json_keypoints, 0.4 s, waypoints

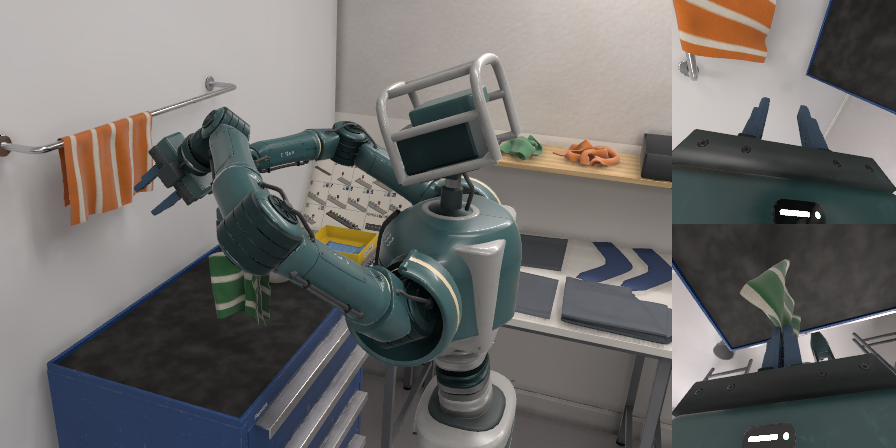R 458 -8 376, 0 0 -100, -6 -100 0, 3. L 516 204 565, 76 -1 -65, -65 1 -76, 40. Base. Camera -194 1126 973, 34 -86 -37, -93 -37 2
{"right": {"points": [458.3, -8.6, 495.8, 458.9, 3.0, 375.8, 457.4, -19.9, 375.8]}, "left": {"points": [424.6, 204.3, 643.4, 496.1, 203.7, 542.4, 535.2, 203.3, 587.9]}, "base": [0.0, 0.0, 0.000]}

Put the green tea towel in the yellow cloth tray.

{"right": {"points": [432.6, -82.9, 562.7, 432.1, -73.6, 442.7, 432.0, -93.6, 442.8]}, "base": [-0.1, -0.1, 0.000]}
